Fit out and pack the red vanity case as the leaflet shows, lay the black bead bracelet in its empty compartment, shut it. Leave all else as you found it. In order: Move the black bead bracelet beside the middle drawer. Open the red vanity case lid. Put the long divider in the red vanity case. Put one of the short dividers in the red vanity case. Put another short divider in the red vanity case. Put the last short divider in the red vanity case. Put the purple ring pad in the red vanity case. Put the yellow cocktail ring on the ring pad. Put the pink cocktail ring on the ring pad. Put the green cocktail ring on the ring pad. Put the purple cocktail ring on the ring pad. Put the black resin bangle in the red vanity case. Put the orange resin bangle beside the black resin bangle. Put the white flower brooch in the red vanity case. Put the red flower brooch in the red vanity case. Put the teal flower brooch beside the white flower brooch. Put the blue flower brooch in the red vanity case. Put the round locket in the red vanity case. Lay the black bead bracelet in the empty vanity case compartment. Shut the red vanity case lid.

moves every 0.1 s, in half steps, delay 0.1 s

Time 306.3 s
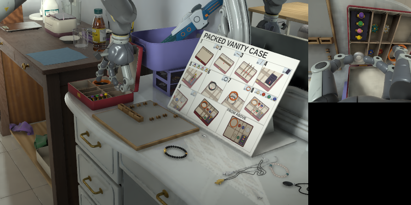C523 R468640613494599509446489584023t500474658i530600674m500520661r470600674e443515531

hold
hold
hold
hold
hold
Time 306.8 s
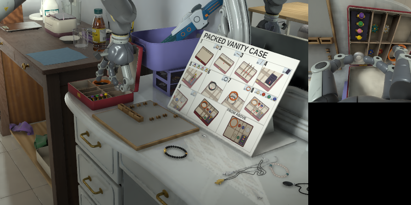C523 R468640613494599509446489584023t500474658i530600674m500520661r470600674e443515531

hold
hold
hold
hold
hold
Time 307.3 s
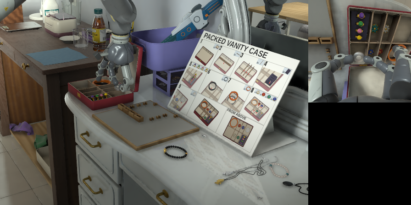C523 R468640613494599509446489584023t500474658i530600674m500520661r470600674e443515531

hold
hold
R502514499
R501524497500502500500
R499518498
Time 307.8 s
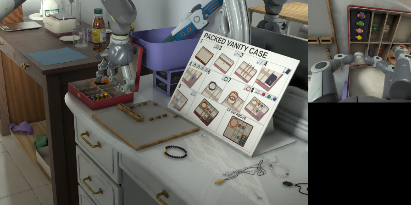C523 R468641613494599509446489584023t500474658i530600674m500520661r470600674e443516531

hold
R500500500
hold
hold
hold
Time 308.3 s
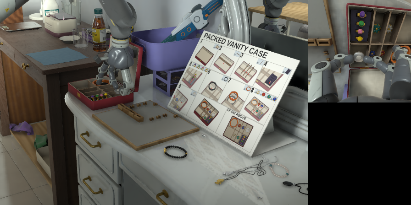C523 R468643613494599509447489584023t500474658i530600674m500520661r470600674e443517532

Rt500502499m500495498
Rt500501500m500499500
Rt500499500m500501500
Rt500497500m500503500
Rt500495500m500505500
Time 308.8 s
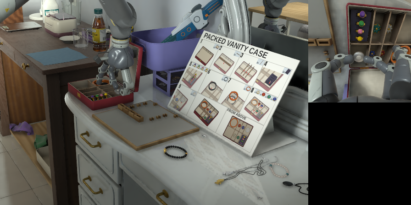C523 R468643613494599509447489584024t500473658i530600674m500521661r470600674e443517532

Rt500498500i500510494m500506500r500510494
Ri500516490m500504499r500516490
Ri500519488r500516489
Ri500515489m500500499r500514490
Rt500501500i500509493r500510492
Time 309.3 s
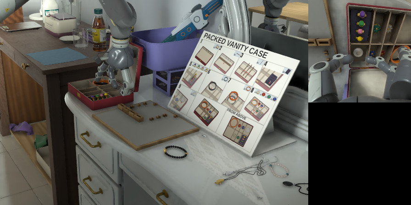C523 R468643613494599509447489584032t500471658i530615665m500527660r470614666e443517532

Ri500504496
Ri500505496r500503497
R499494498
R499476498r500501499
R490458492
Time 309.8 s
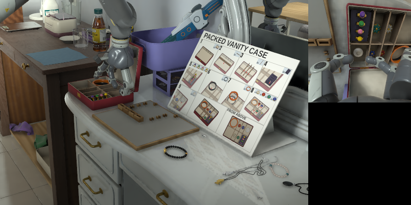C523 R468643613494599509447489584031t500471658i530623658m500526660r470623658e443517531

R470448481
R459448475
R459454475
R470468481
R486486490
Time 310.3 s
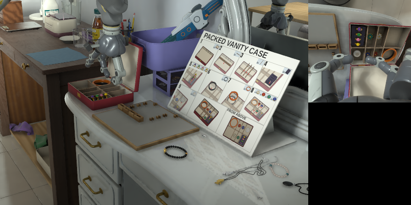C523 R461630608495599510447489584031t500471658i530625657m500526660r470625657e437505525

hold
R500500500
hold
hold
hold
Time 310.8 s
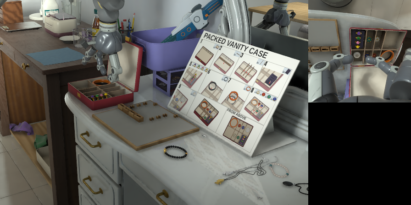C523 R459628607495599509447489584031t500471658i530625657m500526660r470624657e436503524

hold
R512500465498522501500t500503500m500498500
R524498428497548499500t500510500m500490500
R533496400497564499500t500501499i500498501m500497499r500499501
R537498388496572501500t500501500i500499500m500498500r500501500
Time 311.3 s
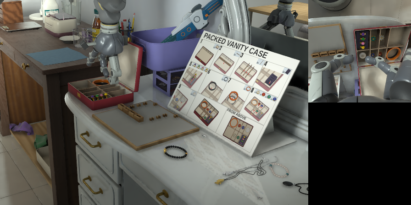C523 R462628599496600509463490592026t500474658i530625657m500524660r470624657e434499520

R542500384496576501500t500502500m500495500
R545498385496576501500t500503500i500502499m500496501
R549498387497576502500t500504499m500495500
R553498389495576503500t500505499
R558498393495576503500t500501499i500498502m500497499r500499500
